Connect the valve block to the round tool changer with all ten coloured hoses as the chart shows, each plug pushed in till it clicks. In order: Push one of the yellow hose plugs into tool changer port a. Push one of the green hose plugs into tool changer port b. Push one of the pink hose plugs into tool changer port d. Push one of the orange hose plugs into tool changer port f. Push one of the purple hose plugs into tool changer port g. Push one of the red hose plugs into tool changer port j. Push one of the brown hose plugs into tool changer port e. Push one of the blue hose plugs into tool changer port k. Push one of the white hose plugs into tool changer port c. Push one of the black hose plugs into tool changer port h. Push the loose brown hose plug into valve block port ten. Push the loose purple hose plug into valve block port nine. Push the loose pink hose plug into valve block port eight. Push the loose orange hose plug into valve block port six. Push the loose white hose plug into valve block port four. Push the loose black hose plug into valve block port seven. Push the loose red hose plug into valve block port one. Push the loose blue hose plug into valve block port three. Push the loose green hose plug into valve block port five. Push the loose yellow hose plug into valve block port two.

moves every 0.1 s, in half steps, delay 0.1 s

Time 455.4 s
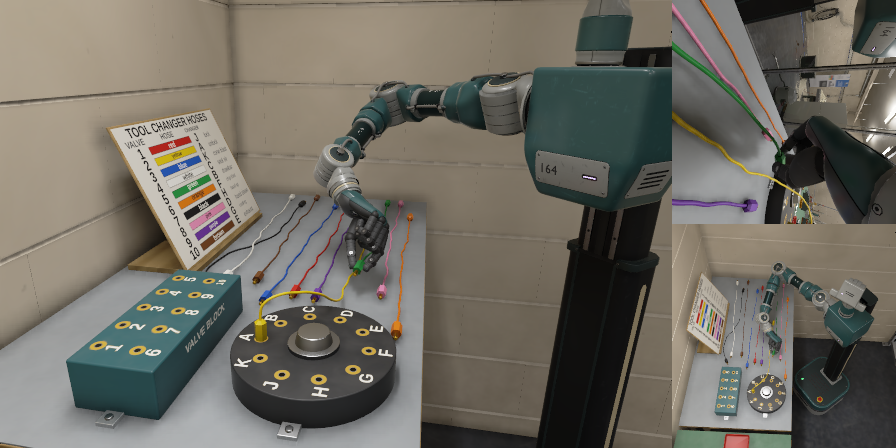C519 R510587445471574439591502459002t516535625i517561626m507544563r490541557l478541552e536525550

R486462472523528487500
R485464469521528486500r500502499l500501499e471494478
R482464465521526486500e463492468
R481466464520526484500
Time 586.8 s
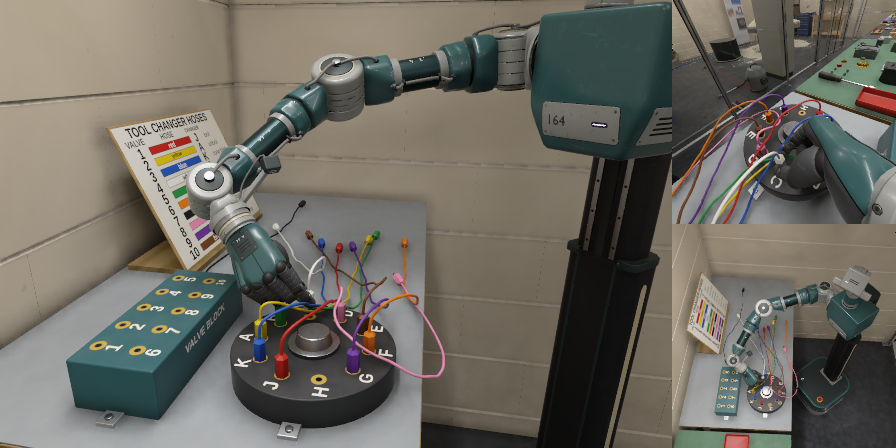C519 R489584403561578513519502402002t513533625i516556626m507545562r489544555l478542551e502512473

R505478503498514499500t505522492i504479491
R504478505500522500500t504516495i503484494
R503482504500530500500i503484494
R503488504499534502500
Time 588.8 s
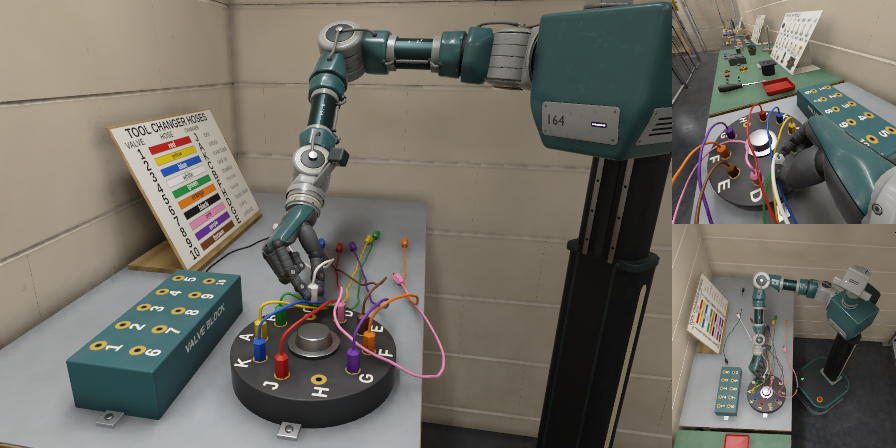C519 R490582404537579451422498437003t513533625i516557626m507545562r489544555l478542551e505496507

hold
hold
R504498497
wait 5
R500500496501500498500
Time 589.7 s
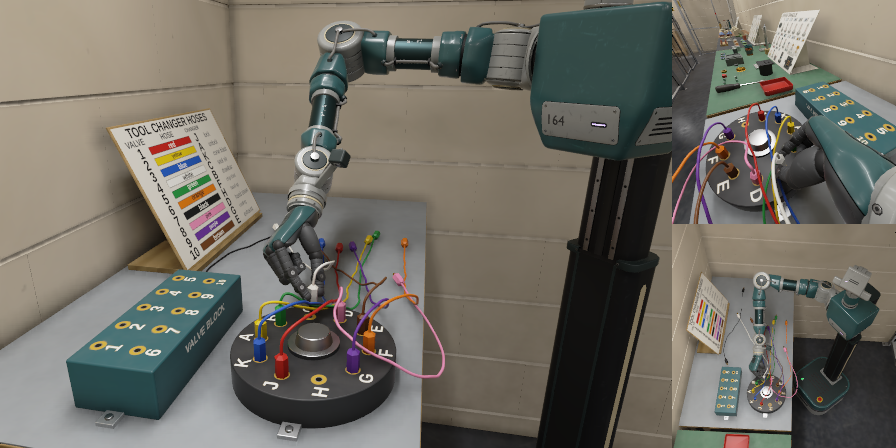C519 R490582404537579451422498437003t513533625i516557626m507545562r489544555l478542551e505496507

R497500494503500495500
R498502495
R502506496
R503508499
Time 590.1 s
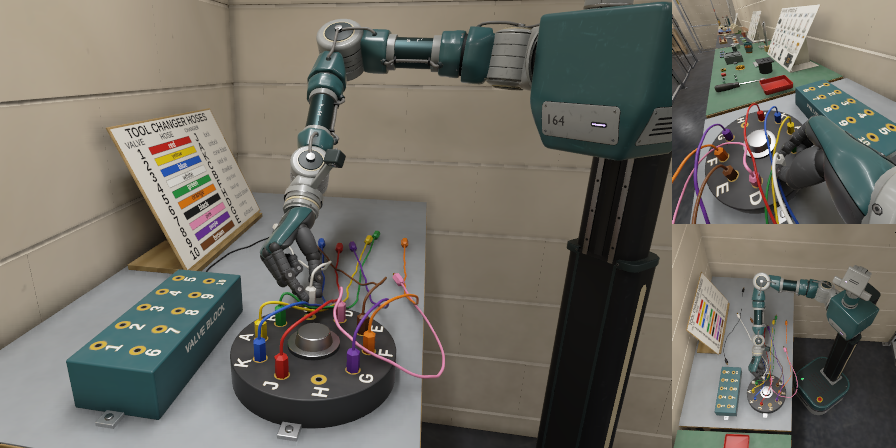C519 R489583403539579452422501437003t513533625i516557626m507545562r489544555l478542551e505495505

R502508501
R503510499
R504512500
R504508500
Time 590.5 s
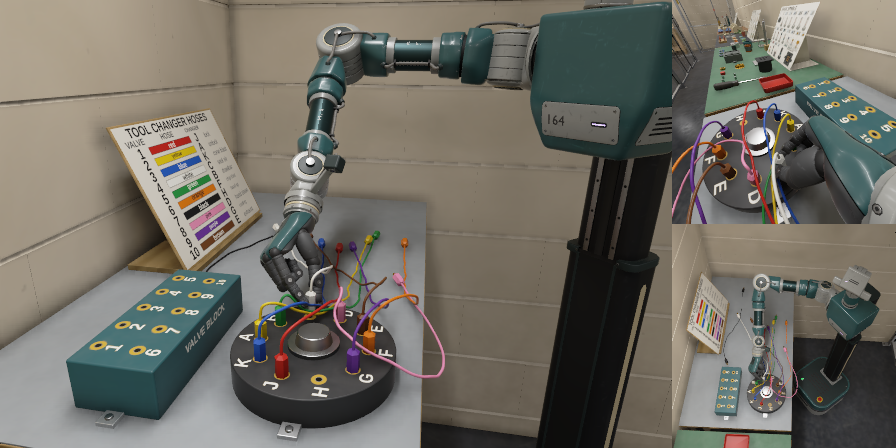C519 R489585403539579452422501437003t513533625i516557626m507545562r489544555l478542551e504497505

Rt503520494i503481493
Rt503523492i504478491
Rt504526490i505475489
R503504499499500502500t504531487i506470485
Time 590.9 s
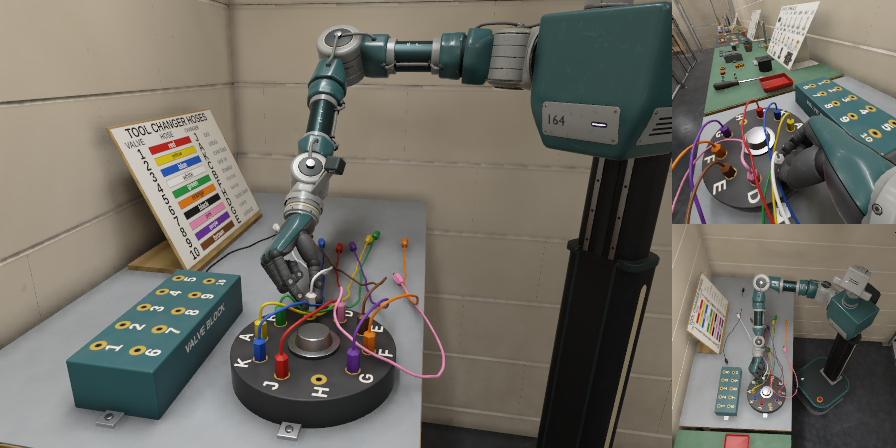C519 R489585404539579452422500437003t514533625i516557626m507545562r489544555l478542551e504498505

R504510500493500508500t506537482i508464480
R506516501487500516500t506538482
R507520504483500523500
R506524506483500523500
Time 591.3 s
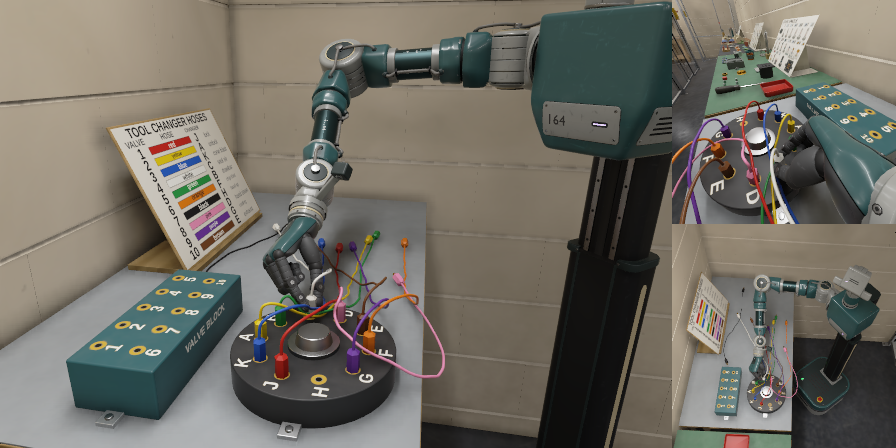C519 R489586404533578447423490437002t516534625i516557626m507545562r489544555l478542551e506504510

R504526505490502515500
R505530503
R506530501
R506530501
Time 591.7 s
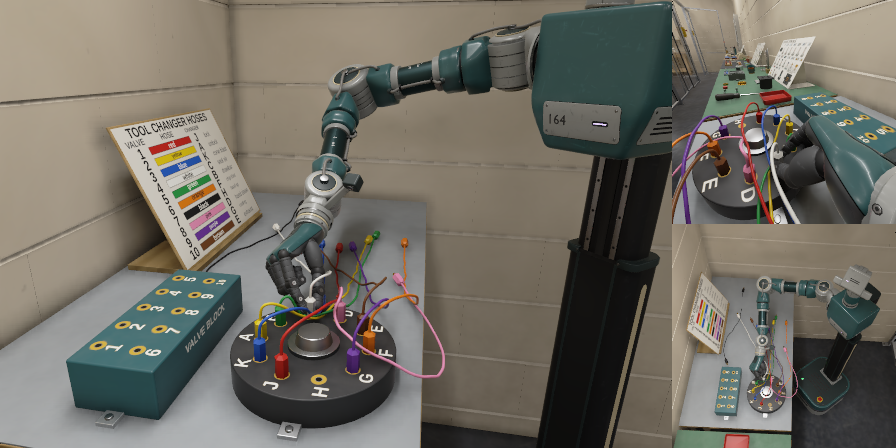C519 R488589404525577441424478439001t521535625i516557626m507545562r489544555l478542551e511518517

R507524499
hold
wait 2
R505512498502500501500t499535483
R503502499t497526489i505473487m500500502r500499502l500499501
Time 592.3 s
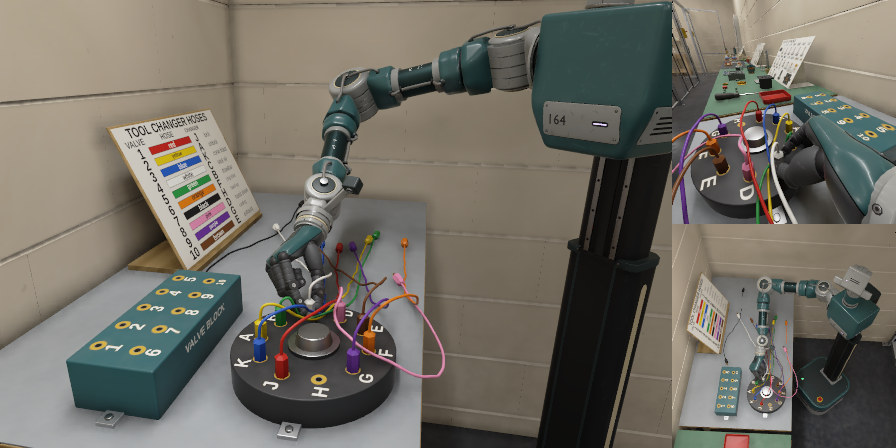C519 R488589404525576440424478439001t521535624i516557626m507545562r489544555l478542551e512519518

R503500499500500500500t495508497i502492496m500498506r501496504l501498505
R502498501t494502500i500500499m500497508r500499506l500499505
R498480512t494496500i499507499m499499508r500499508l501499507
R490456527t493491499i498511499
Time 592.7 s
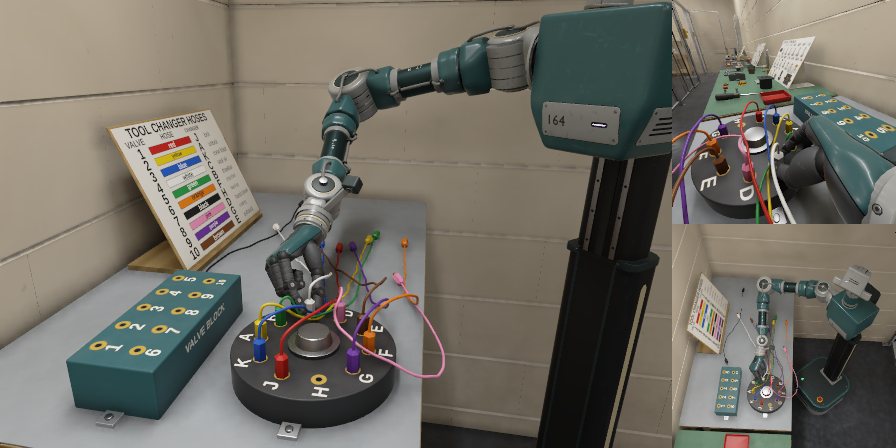C519 R488588405526576441424478439003t519533625i516560626m507543569r490541561l478540555e512517519

R484432542t495491499i499511499m500501503r500499503l501499503
R483422548t499495500i500505500m500500502r500500502
R486436538t501500500i500500501r500500501
R492458523i500498500
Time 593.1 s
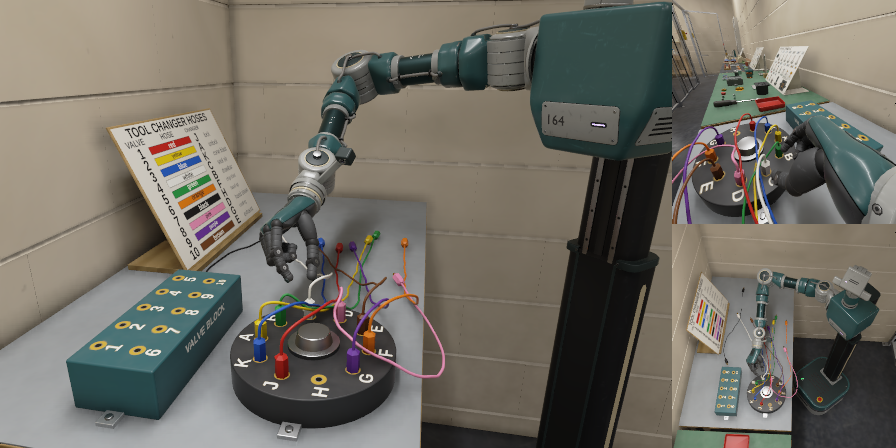C519 R484574414525576440424477440017t514525624i515569625m506543574r490540566l479539560e514504527

R497480510i500498500
R501492503
hold
hold
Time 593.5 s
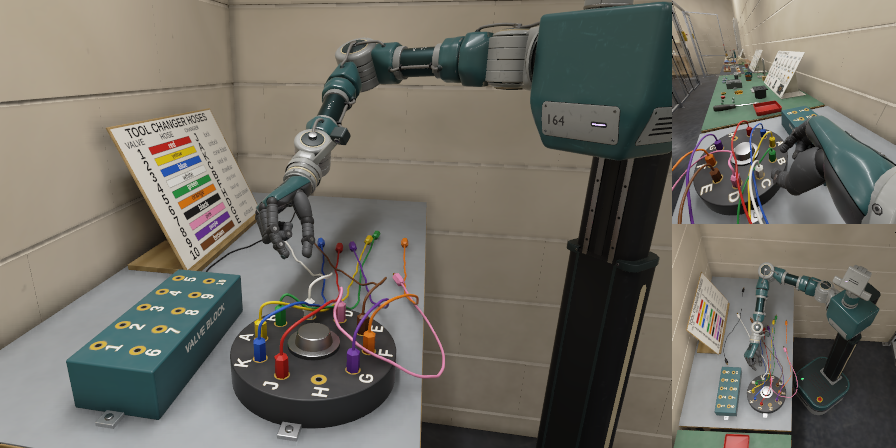C519 R483570416525576441424478439014t515526624i515568625m506543574r490541566l479539560e515502528

hold
R496490495500500509500t501501500i500498500
R486482492497502519500t501507498i501492498m500500499r500500499l500500499
R478476490494502528500t500502500i500497500m500501500r500499500l501500500
R474472488494504533500t500499500i500501500l500500501
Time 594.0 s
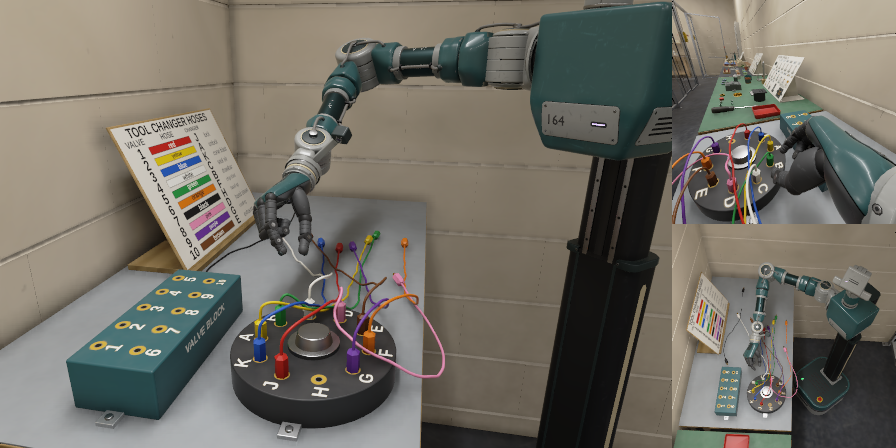C519 R481568415518577439426470440008t515530623i516563625m506543574r490540566l479539559e516504529

R470470488494508536500t500497501i499504501m500500501r500500501l500500501
R469470490494510536500
R468470492494510536500
R467470494494514536500
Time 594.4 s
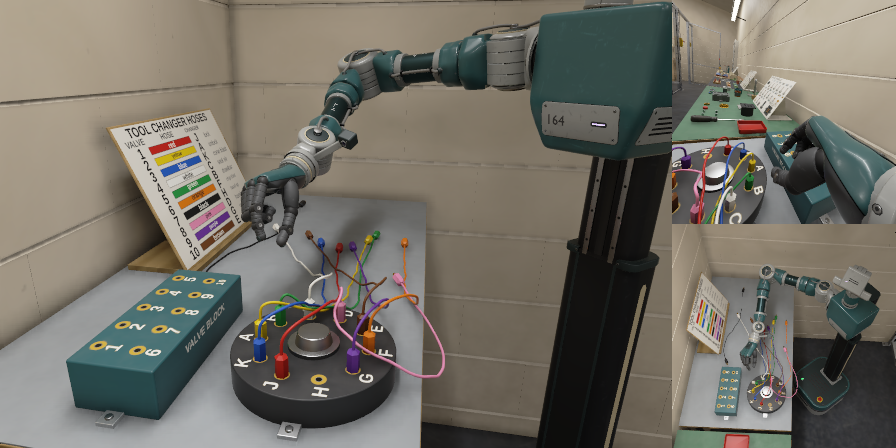C519 R473562413494576436433449446012t515527624i515566626m506544575r490540566l479539560e517509530

R466472495496518532500
R465472497499522531500
R461474501503524529500
R459478505505528525500e485490481
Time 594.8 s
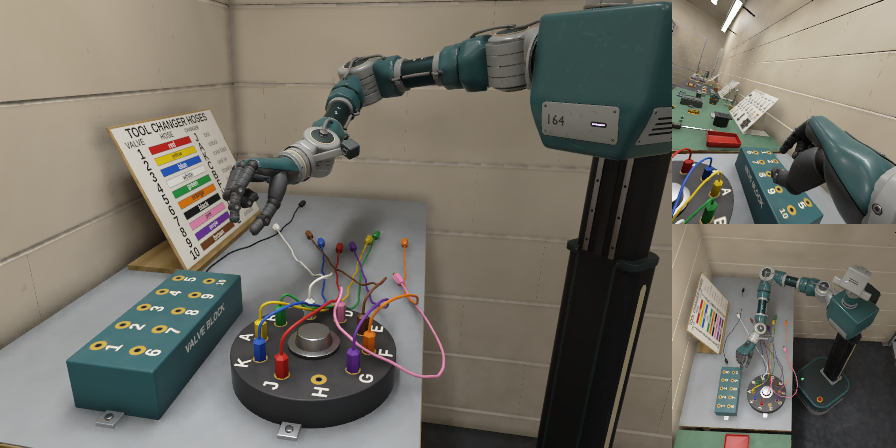C519 R464556413470571436440434455012t515527624i515566626m506544575r490540566l479539560e516511529

R457482513506532519500e485488481
R458488518509532512500
R458498523513534505500
R459504525515534501500
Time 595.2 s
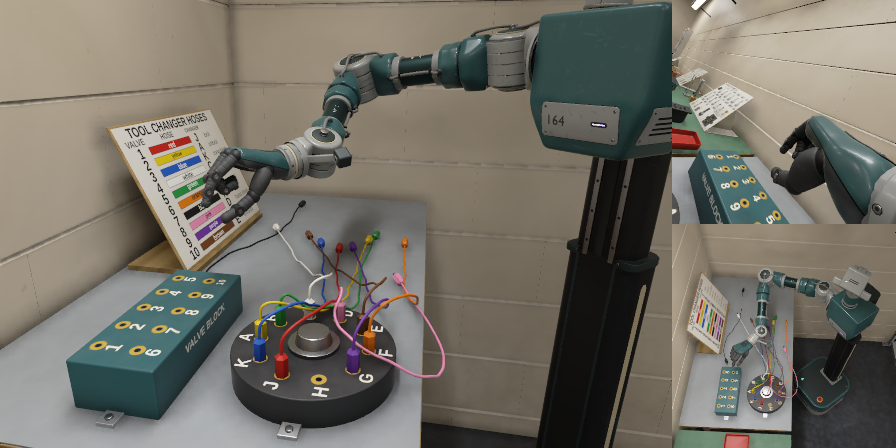C519 R454552416447568449441427465012t515527624i515566626m506544575r490540566l479539560e514509525

R464514528518532496500
R465520531519530490500
R468528533520526484500
R473534533522524480500e487484477
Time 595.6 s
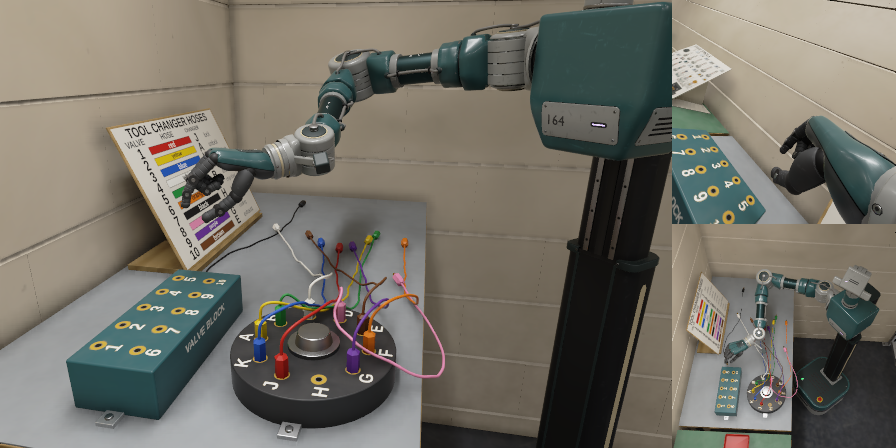C519 R443556424440576475429435472012t515527624i515566626m506544575r490540566l479539560e510507519

R477538533522520476500e487480477
R481542535520518472500
R485548535518514471500
R488550534518512471500
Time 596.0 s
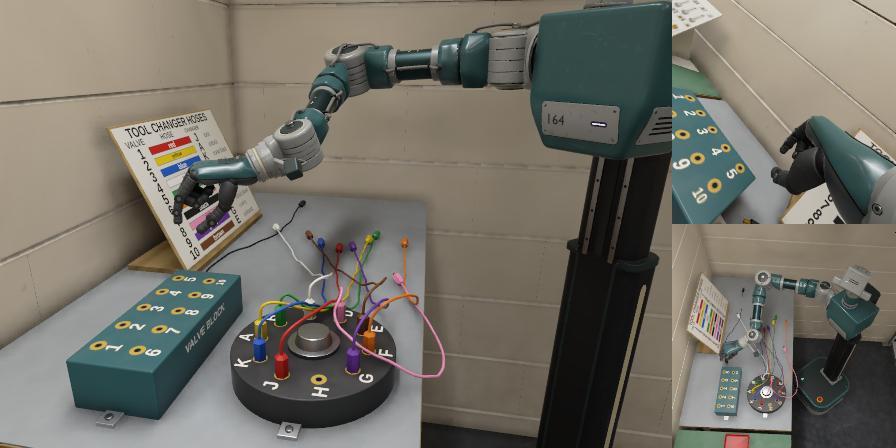C519 R439565432452587493416452475012t515527624i515566626m506544575r490540566l479539560e508504516

R491554534517508468500
R494556531515506467500
R497556530514504466500e493494480
R501554528511502467500e492494477
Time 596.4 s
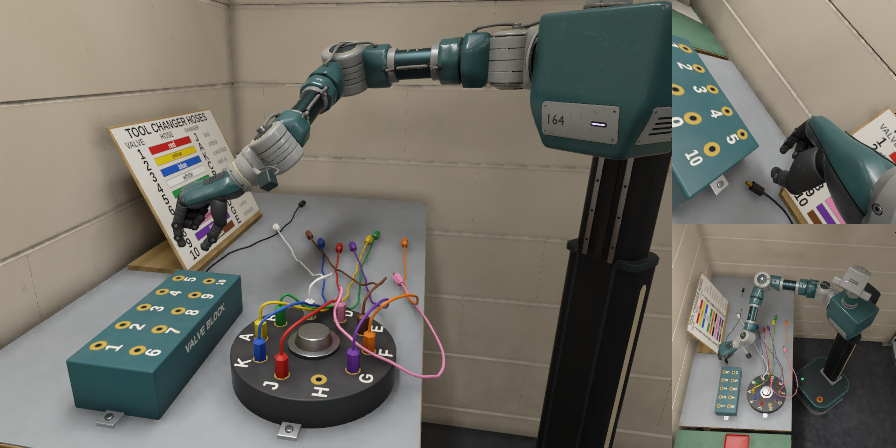C519 R437579441477597508405480476012t515527624i515566626m506544575r490540566l479539560e506504511

R501540523508500473500
R503528515506500481500
R502514508503500490500
R504504502
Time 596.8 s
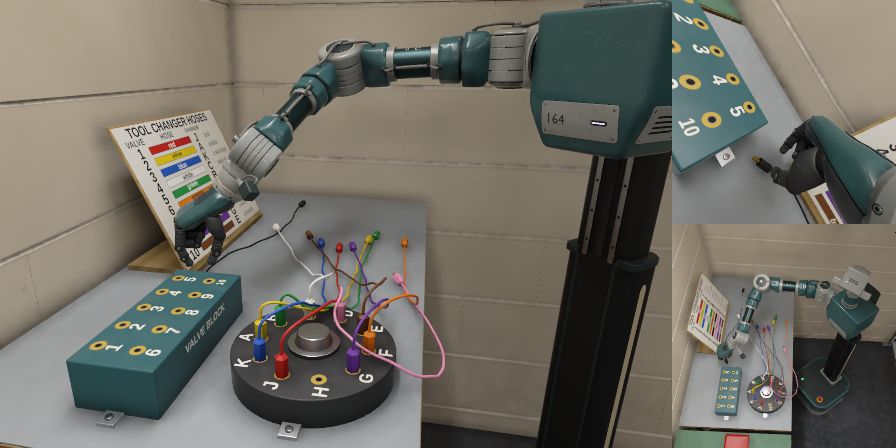C519 R437587445494599514403498476012t515527624i515566626m506544575r490540566l479539560e506504508

hold
hold
hold
R502512501500502500500
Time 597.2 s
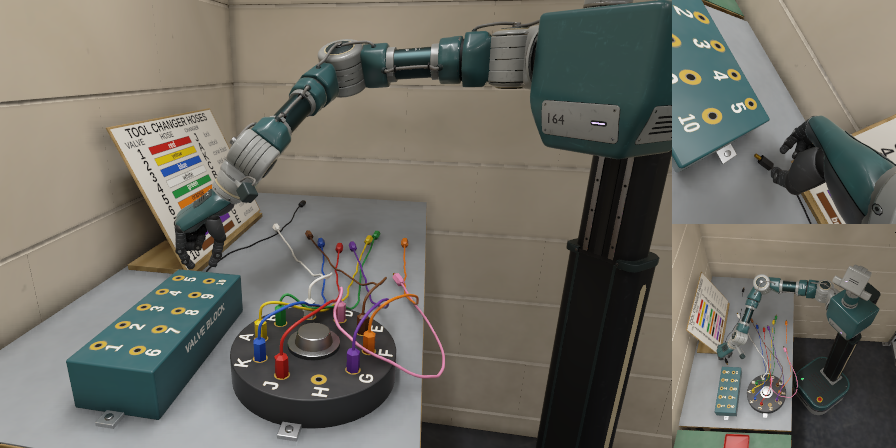C519 R437588446496599514403499476012t515527624i515566626m506544575r490540566l479539560e505504508

R502526501499504502500
R503536499
R503538499
R504538500
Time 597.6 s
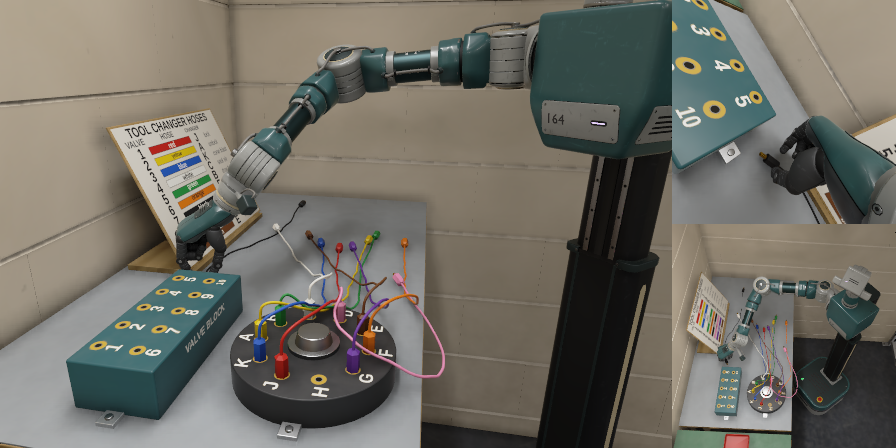C519 R437595446495599514403499477012t515527624i515566626m506544575r490540566l479539560e505508506

R504532502
R504520502
hold
hold
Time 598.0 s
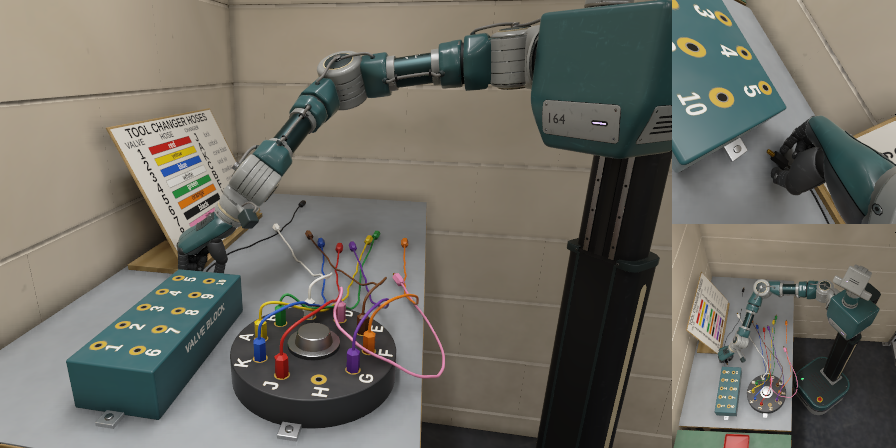C519 R437599446495599513403498477012t515527624i515566625m506544575r490540566l479539560e505510505

Rt500503500i500497500
Rt500505500i500495500
hold
Rt500506500i501494500
Rt501505500i501493500
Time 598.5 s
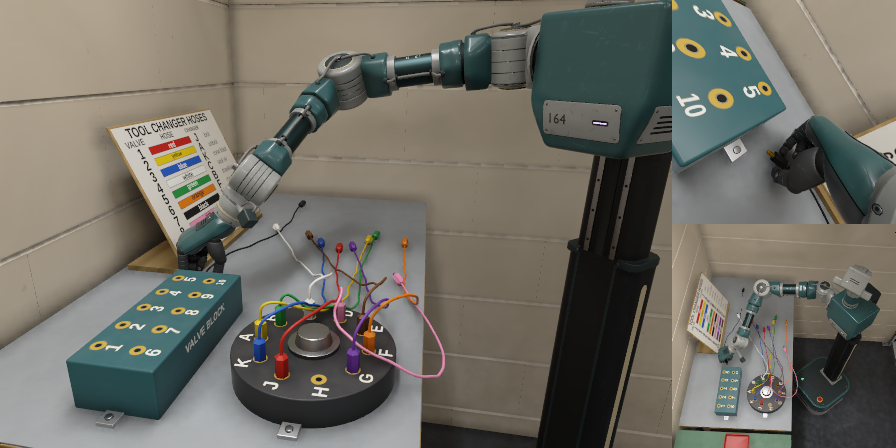C519 R436599446495599513403498478009t514529624i515564626m506543574r490540566l479539560e505510505

Rt501505500i501493500
Rt500503500i501493499
Rt501508497i502488496m500500499r500500499l500500499
Rt502517494i504480492m500500497r500500497l501500497
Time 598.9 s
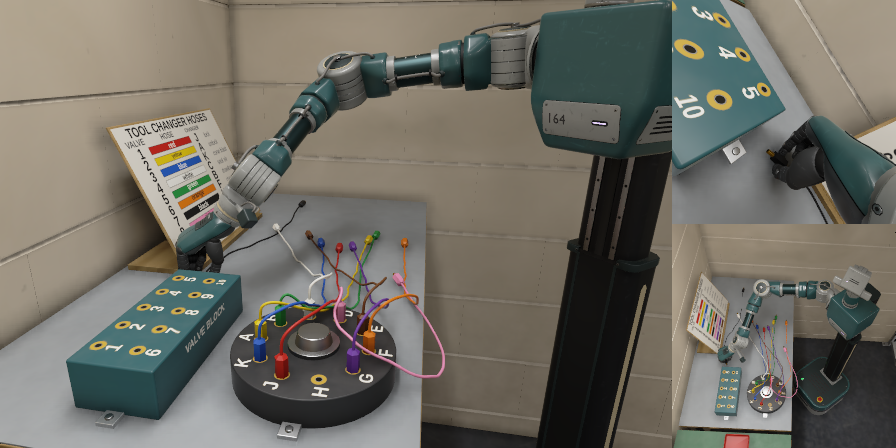C519 R436598446494599513403497477005t515532625i515562627m506543575r490540566l479539560e505510505

Rt503523491i505474489
Rm500500497r500500497l501500497
Rm500500497r500500497l501500497
R509506500t502522492m500500497r500500497
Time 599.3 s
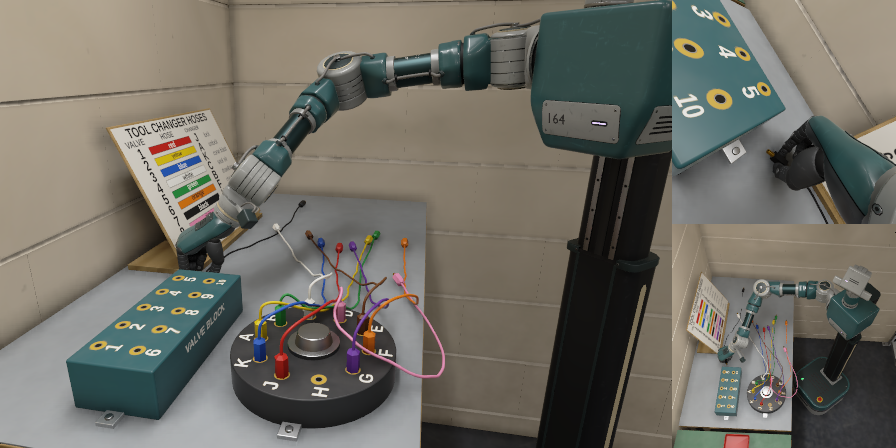C519 R436599446494599513403497478002t515534624i515560626m506544572r490540563l479539557e505510505

R510484499m500500497r500500497l500500498
R514462499501502498500m500500497r500500497l500500498e500474512
R530460500500512500500t502519493i503481492m500500497l500500498
R546478502501522498500t502512495i502489495m500500497r500501498l500501498
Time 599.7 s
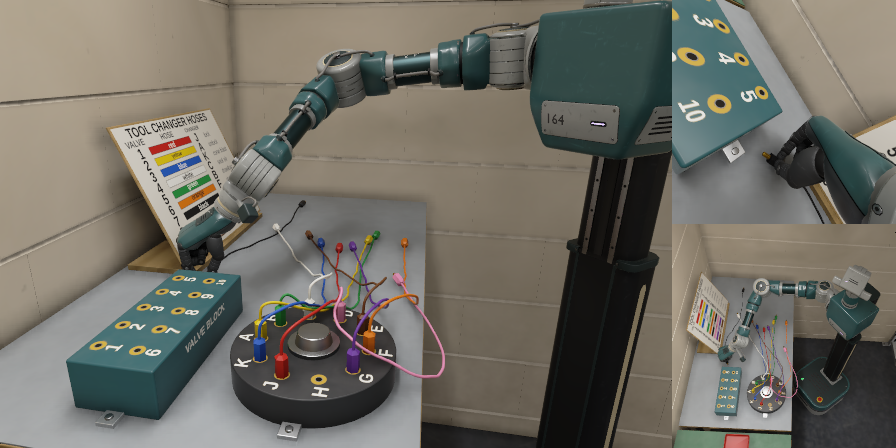C519 R438594446495599513402498479000t514541622i517550623m506544567r490540559l479539554e505507507

R551490503503526499500i502488495m500500497
R539496503502522501500t501499502i500502502m500500508r500500508l500500507
R520498502l500499507
Rt501501501i500500501
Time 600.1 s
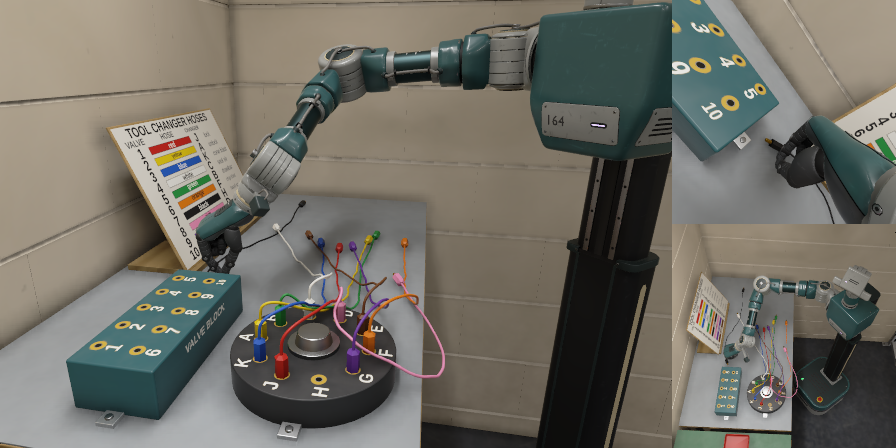C519 R447592446497599514400498495000t514540624i517552625m507543569r490540562l479539556e506507508

R503498499t500504500
Rt501508497i501492497m499500500r500501499
R500498500500498500500t501510496i501491496m500500499r500500498l500500499
R489496499500492500500t501502498i500498498r500500499
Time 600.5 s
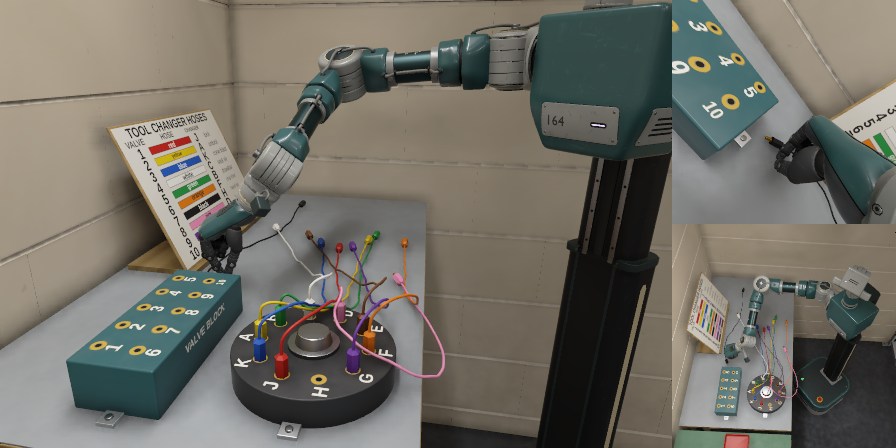C519 R447592446497599514400498495000t514541624i517552625m506544574r490540566l479539559e506507508

R479494497500488500500t501492500i499509500m500500501r500500501l501500500
R471494495500484500500t500486501i498515501
R469494494500482500500t500487501l500500501
R472494496500484500500
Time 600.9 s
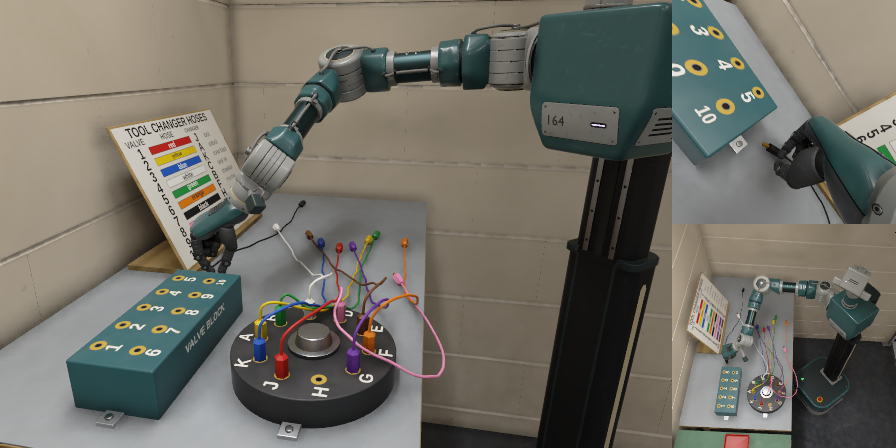C519 R441591446496599514401499485006t515531624i515562625m506544574r490540566l479539559e506506508

R481494497499488502500
R492496498
hold
R504498500500500500500
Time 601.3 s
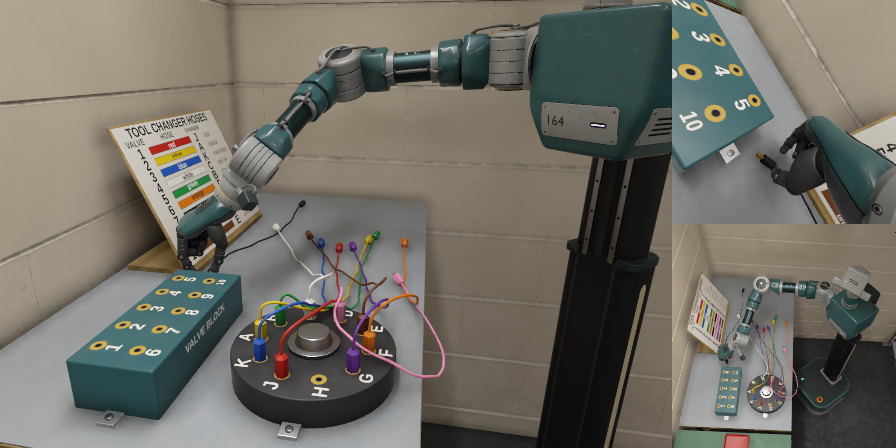C519 R437591446495599514402498478013t515527624i515566626m506544574r490540566l478539559e505506508

hold
R503498499
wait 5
R505500498
hold
hold
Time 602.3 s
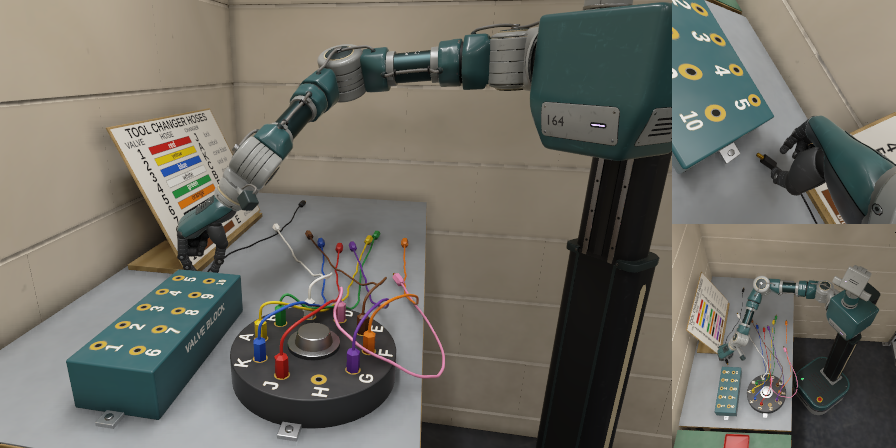C519 R438591446495599514402498478013t515527624i515566626m506544574r490540566l478539559e505506508

R503506499500498500500
R503516499501494498500
R504524497
R504528497
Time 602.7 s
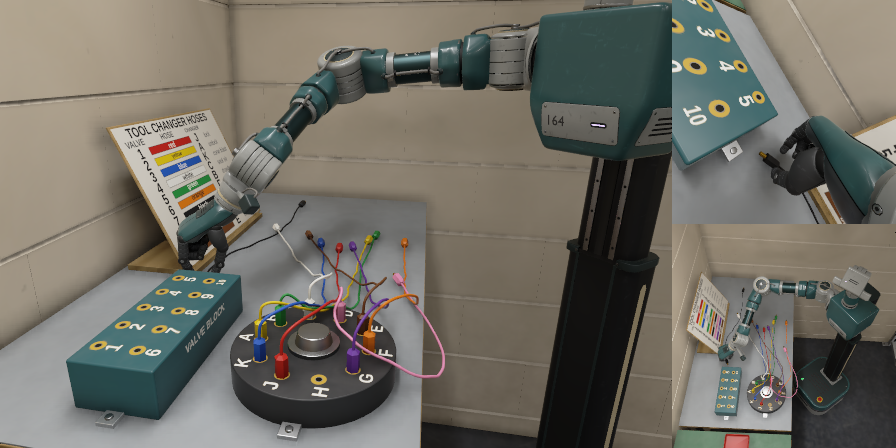C519 R438594445496599514403499476013t515527624i515566626m506544574r490540566l478539559e505508507

R503530499e498516487
R504528500e498512487
R503516499
R504510500
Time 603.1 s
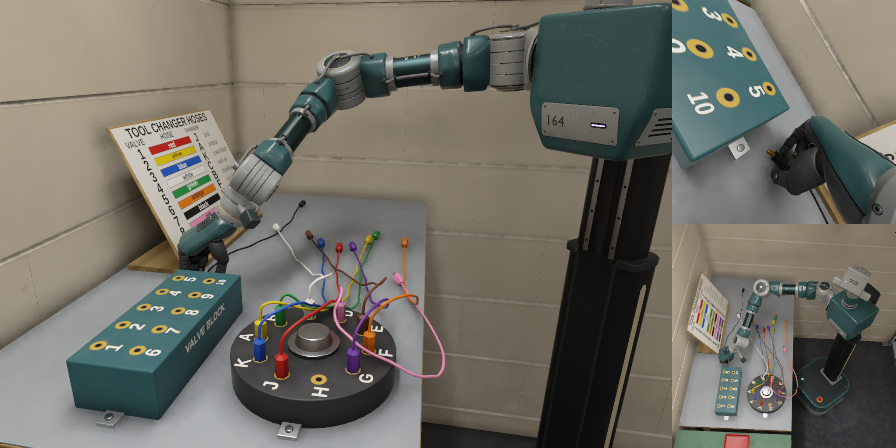C519 R438599445495599514403499476013t515527624i515565625m506544574r490540566l478539559e505510505

Ri500502500
hold
R504508500t500503500i500498500
R504504500500500500500t500504500i500497500
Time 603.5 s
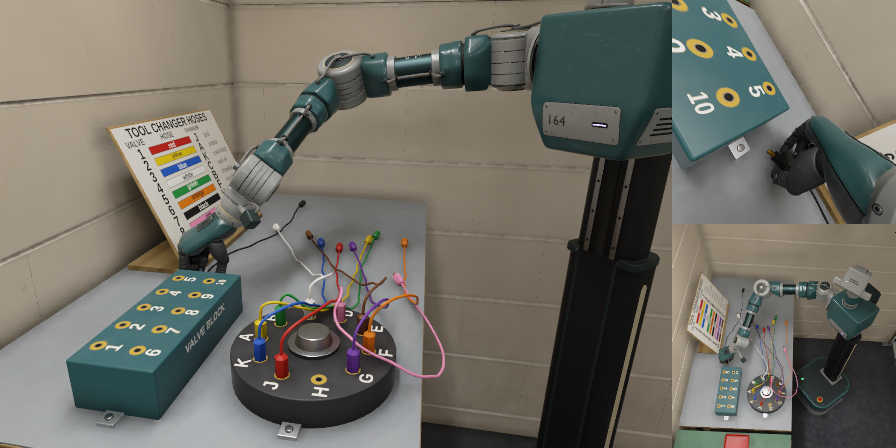C519 R438599445495599514403499476013t515527624i515566625m506544574r490540566l478539559e505510505

R503498499t500505500i500496500
Rt501505500i501495500
R505498498t500504500
R515498501500506500500t500504500i501495500
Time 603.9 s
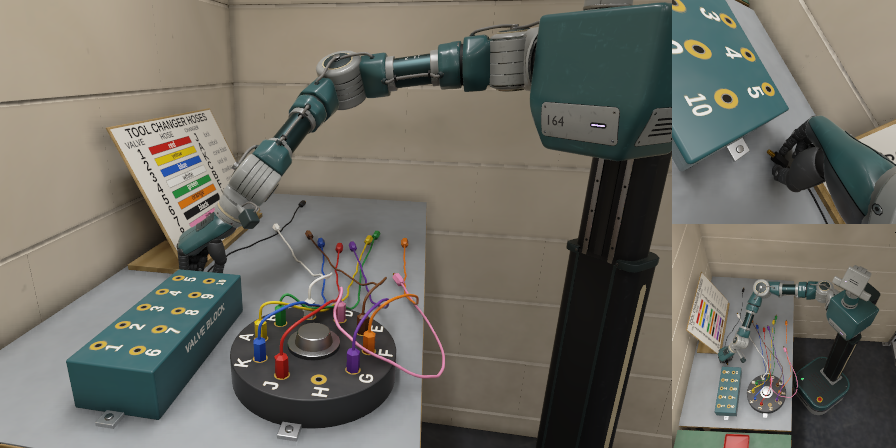C519 R437599445495599514403499476006t515532624i515562626m506544574r490540566l478539559e505510505

R522496501500510500500t500504500i500499500
R524498502500514500500t500503499i500496499
R524498502500514500500t501507498i501491497m500500497r500500498l501500498
R526498503500514500500t501510497i502487496r500500497
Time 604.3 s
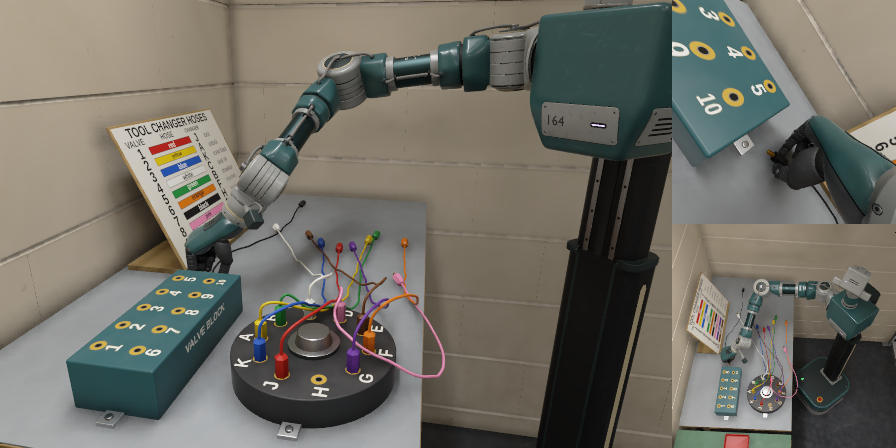C519 R441599446496599514401499484004t515533624i515562626m506544574r490540566l478539559e505510506

R526496503500514500500i502489496m500500497l501500497
R526498503500514500500t502512496i502489496m500500497r500500497
R526498503502514501500i501490497m500500497r500500497l501500497
R527500501502514501500m500500497
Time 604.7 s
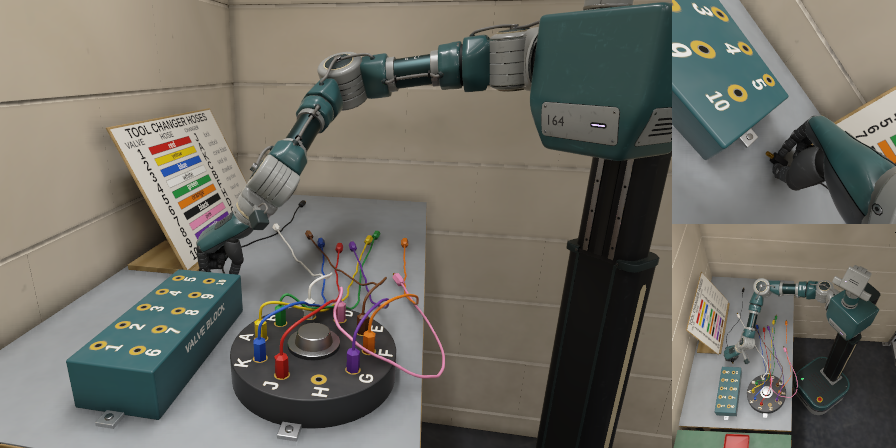C519 R447598446498599514400498496003t515534624i516559625m506544570r491540562l479539556e506510507

R525498500500514500500t501510497i501491497m500500497r500500497l500500498e498500495
R527500501501514498500t501505499i501494498m500500497l500501498e499498497
R526500503501514498500e499500497
R526500503500514500500r499502499l500501500e499502497
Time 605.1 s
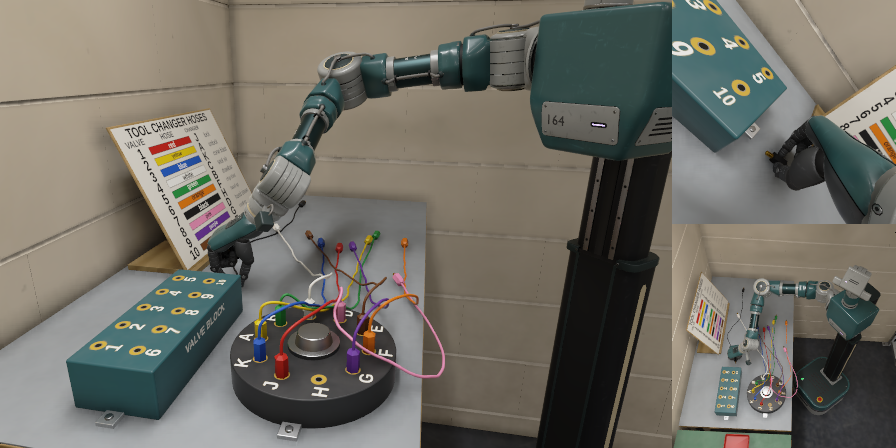C519 R452598447499599514400499505002t515535624i516559625m506544566r491540559l479540553e506510507

R526500503500514500500
R527500501500514500500
R524500502500514500500
R524500502501514498500m500500501r500500501
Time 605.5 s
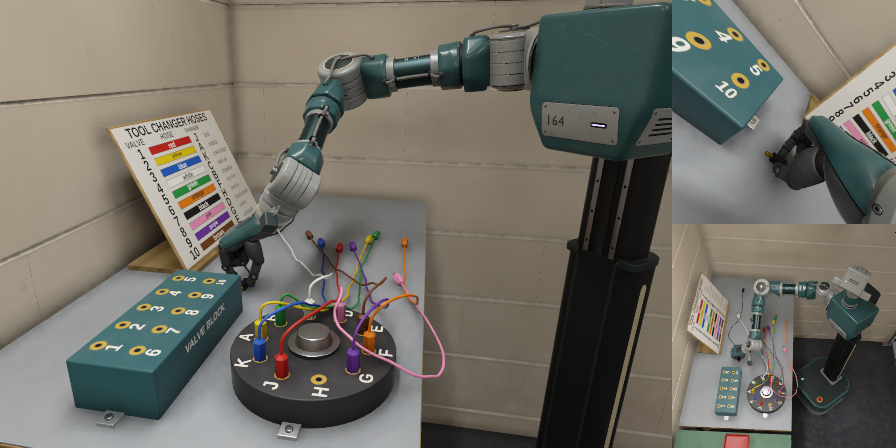C519 R457598447501599513402498517002t515535624i516559625m506544566r490542559l479540554e506511507

R521500503501512498500
R513502500
Rt501504499i501495499
Rt500501500i500498500
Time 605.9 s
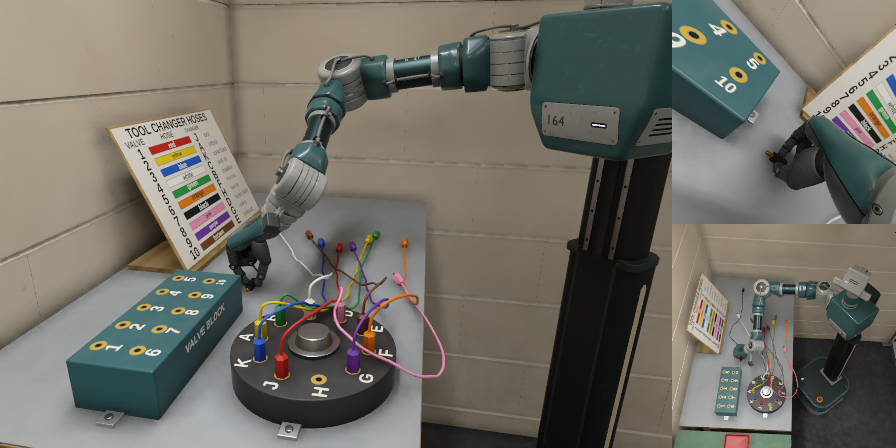C519 R460598448502599513403499523002t515535624i516560625m506544567r490541560l479540554e506511506

Rt500499500i500500499
Rt500498500i500501500
Rt500498500i500502500
R503500499t500497500
Rt500494500i499506500m500500501r500500501l500500501
Rt500494500i499507500m500499503r500500502l500499502
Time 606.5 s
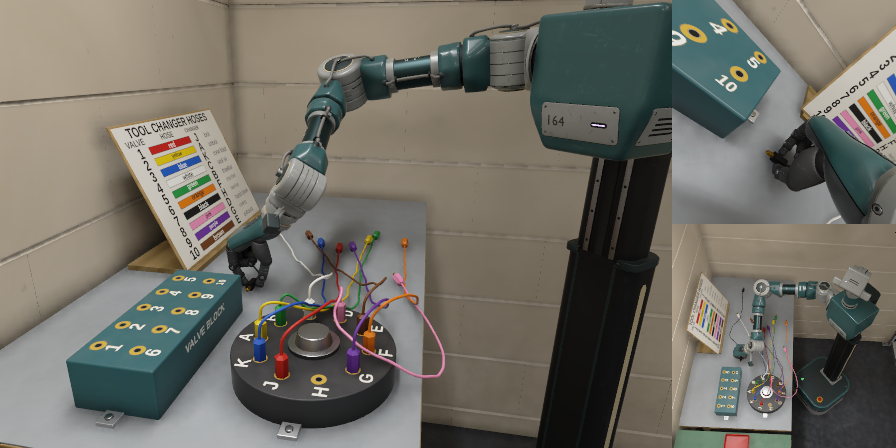C519 R460599448502599514403499523006t515532624i516562625m506544567r490541560l479540554e506511506

Ri499505500m500498504l500499504
Rm500499504r500500502l500499504
R503494499r500500502
R503474499m500500502r500500502
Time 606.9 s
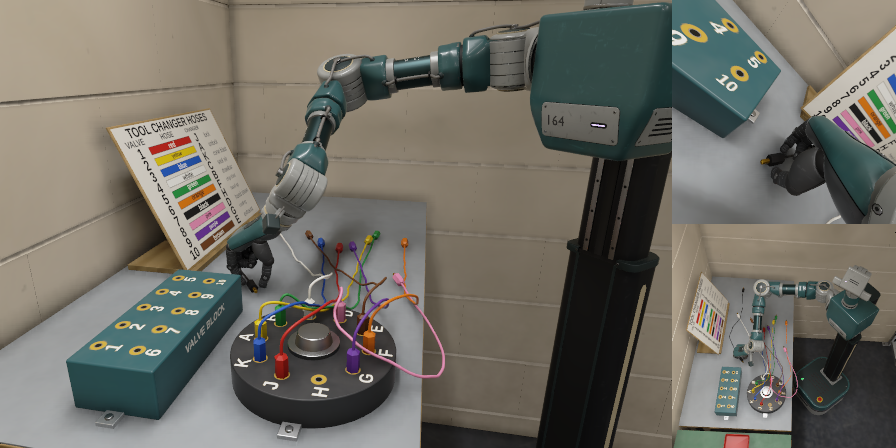C519 R460599448502599514403499522014t515526624i515568625m506543571r490541562l478539558e506511506

R503454499m500500502r500500502l501500501
R502448501r500500502
R503452499m500501501e501478510
R503470499m500501501r500499501e499482502
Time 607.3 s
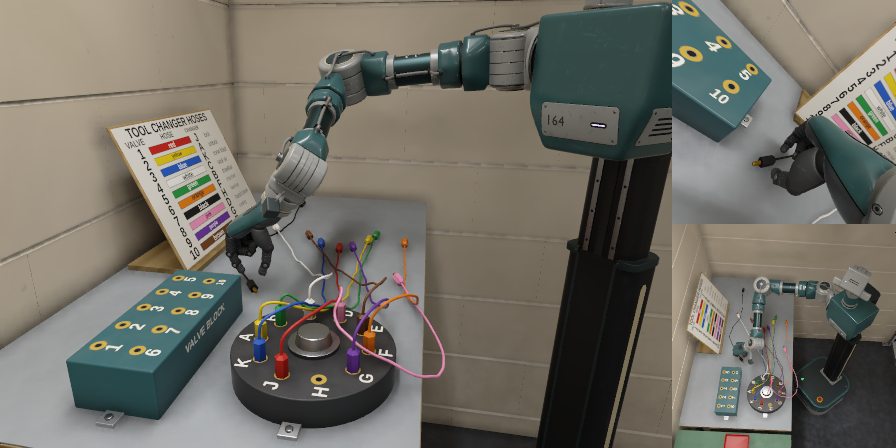C519 R460590448502599513403499523014t515526624i515568625m507543573r490541565l479539559e506507509

Rr500499501
hold
hold
hold
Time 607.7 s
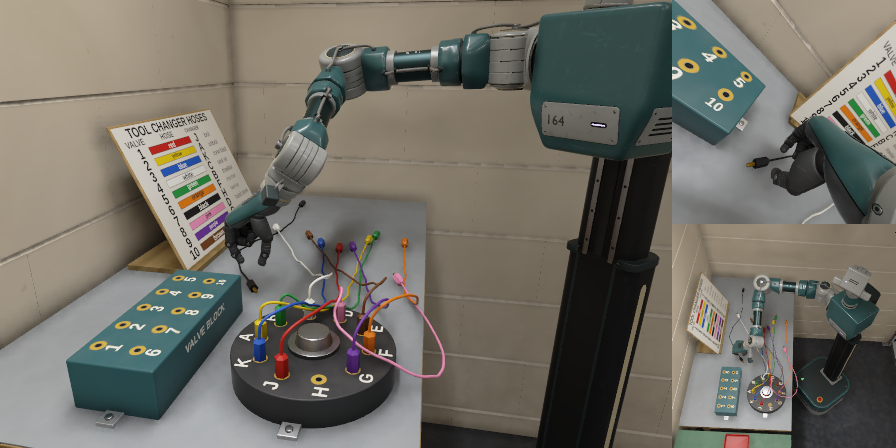C519 R460587448502599514403499523015t515526624i515568625m507543574r490540566l479539559e506506509

hold
R503498499500494500500t500502500i500497500
R503500499500488500500t501506499i501493499m500500498r500500499l500500499
R503500499500486500500t500501500i500497500m499500500r500500501l500500501
R504500497502482501500t500499500i500501500m500500501r500500501l500500501
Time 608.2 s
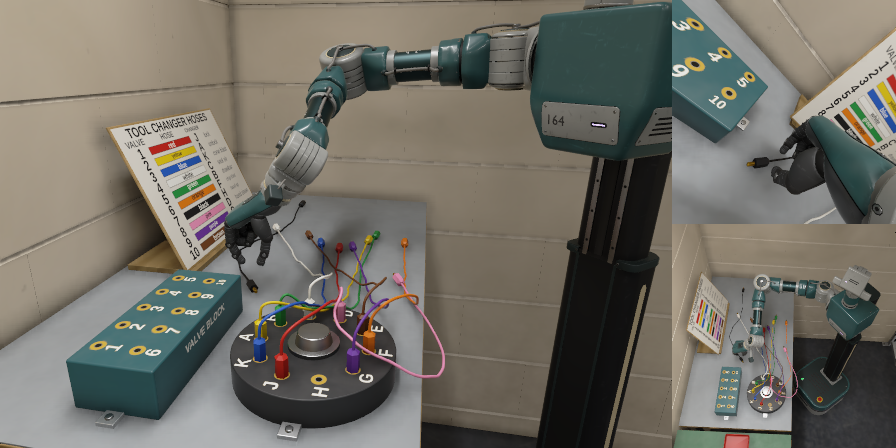C519 R460587448502599514401499517009t515529624i515564625m507543573r490540565l479539559e506506510

R504498497501478503500
R504500500499476502500
R503500499500472500500
R504502497500470500500
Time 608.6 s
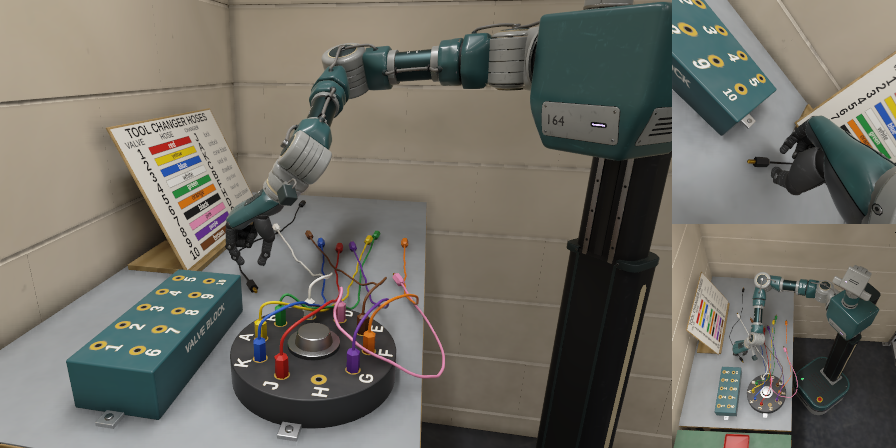C519 R460588448498599515400498500012t515527624i515566625m507543574r490540566l479539560e507505513

R505504496499470502500
R505506496500472500500
R504510497500476500500
R505516496500480500500e501498503
